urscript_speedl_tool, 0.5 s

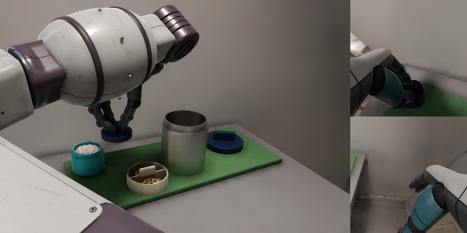R 586 94 578, 0 100 0, -2 0 100, 119, tips 21 -14 152, 30 130 154, 6 130 155. L -119 303 670, -4 100 3, 98 4 -21, 7, tips 21 -48 153, 29 -75 154, 6 -75 154. Base. Camera 423, 2 39 92, 100 -5 0

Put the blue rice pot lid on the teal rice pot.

speedl(in_tool([0.000, 0.000, 0.000, 0.00, 0.00, 0.00]), a=5) # right
rq_move(0) # right
set_thumb([0.000, 0.000, 0.000]) # right
set_index([0.000, 0.000, 0.000]) # right
set_middle([0.000, 0.000, 0.000]) # right
speedl(in_tool([-0.039, -0.048, -0.019, 0.01, -0.02, -0.72]), a=5) # left
rq_move(255) # left
set_thumb([0.000, 0.000, 0.000]) # left
set_index([0.000, 0.000, 0.000]) # left
set_middle([0.000, 0.000, 0.000]) # left
set_base([0.000, 0.000, 0.000])
